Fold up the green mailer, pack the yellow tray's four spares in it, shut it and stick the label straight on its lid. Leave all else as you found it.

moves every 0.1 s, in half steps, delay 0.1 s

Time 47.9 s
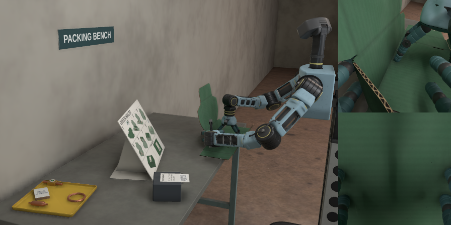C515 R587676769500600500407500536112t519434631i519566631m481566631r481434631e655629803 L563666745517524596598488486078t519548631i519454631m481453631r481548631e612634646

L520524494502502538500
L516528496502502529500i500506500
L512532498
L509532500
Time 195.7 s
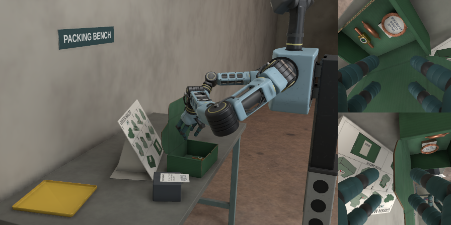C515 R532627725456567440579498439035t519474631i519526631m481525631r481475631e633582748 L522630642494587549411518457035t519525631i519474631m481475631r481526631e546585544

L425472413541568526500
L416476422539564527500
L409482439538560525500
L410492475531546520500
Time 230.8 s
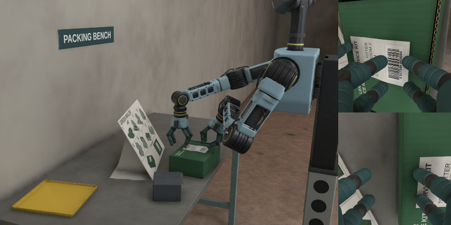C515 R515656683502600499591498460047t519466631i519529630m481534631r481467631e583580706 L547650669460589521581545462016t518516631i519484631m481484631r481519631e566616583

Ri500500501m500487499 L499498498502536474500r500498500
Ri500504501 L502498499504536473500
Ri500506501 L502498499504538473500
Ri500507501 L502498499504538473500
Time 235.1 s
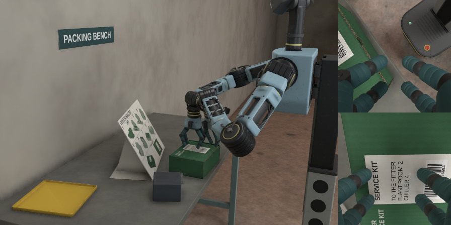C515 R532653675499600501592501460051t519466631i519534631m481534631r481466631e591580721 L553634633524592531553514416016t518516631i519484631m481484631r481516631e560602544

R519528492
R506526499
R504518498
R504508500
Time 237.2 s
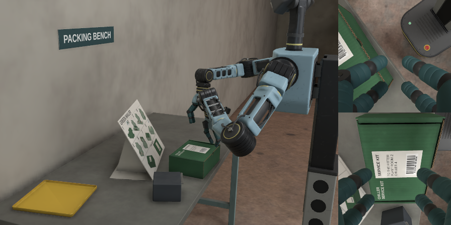C515 R538628684491598482592501460051t519466631i519534631m481534631r481466631e604572739 L554634633524592530553514416016t518516631i519484631m481484631r481516631e560602544

R502500499
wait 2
R528496524t500494500i500506500m500506500r500494500 L493494479t500506500i500494500m500494500r500505500
R556492545t500491500i500509500m500509500r500491500 L486488460t500518500i500482500m500482500r500517500
R577488564 L479482443t500518500i500482500m500482500r500518500
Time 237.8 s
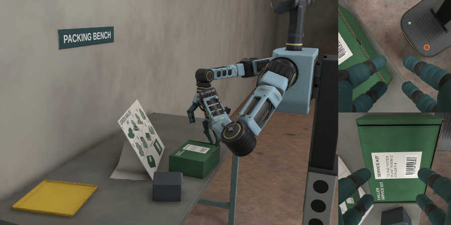C515 R539628686491598482592501460057t519463631i519536631m481537631r481463632e605572740 L553634631524592531553514416022t518519631i519481631m481481631r481519631e560602544

R587488570i500505500 L476480438
R588488573 L475478436
R587488574 L473480435m500497500
R587488574 L471480436
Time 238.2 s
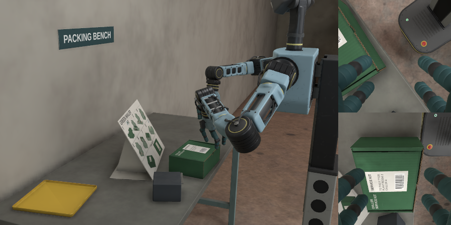C515 R552626697491598482592501460068t519457631i519542631m481543631r481457632e619570748 L549631622524592531553514416053t518535631i519466631m481466631r481534631e562595535

R582488570 L474482437i500499500
R562492549 L480486454
R537494528
hold
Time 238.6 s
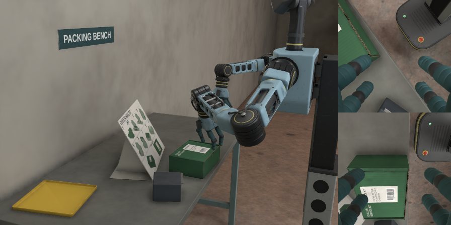C515 R563625707491598482592501460069t519457631i519543631m481543631r481457632e635567753 L545628613524592531553514416054t518535631i519465631m481465631r481535631e564587527

hold
hold
hold
hold
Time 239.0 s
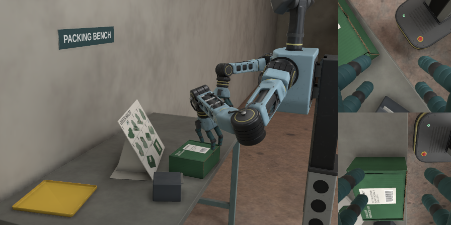C515 R564625708491598482592501460069t519457631i519543631m481543631r481457632e637566753 L545628612524592531553514416054t518535631i519465631m481465631r481535631e564586526

hold
hold
hold
hold
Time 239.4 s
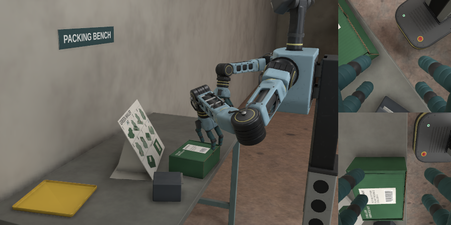C515 R564625708491598482592501460069t519457631i519543631m481543631r481457632e637566753 L545628612524592530553514416054t518535631i519465631m481465631r481535631e564586526

hold
hold
hold
hold
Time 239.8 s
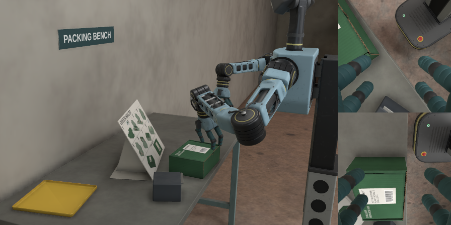C515 R564625708491598482592501460069t519457631i519543631m481543631r481457632e637566753 L545628612524592530553514416054t518535631i519465631m481465631r481535631e564586526

hold
hold
hold
hold
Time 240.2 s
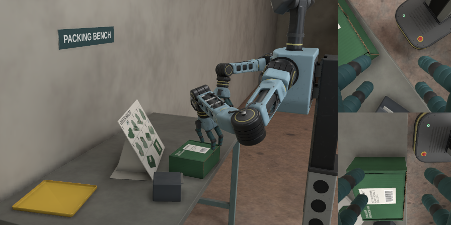C515 R564625708491598482592501460069t519457631i519543631m481543631r481457632e637566753 L545628612524592530553514416054t518535631i519465631m481465631r481535631e564586526

done
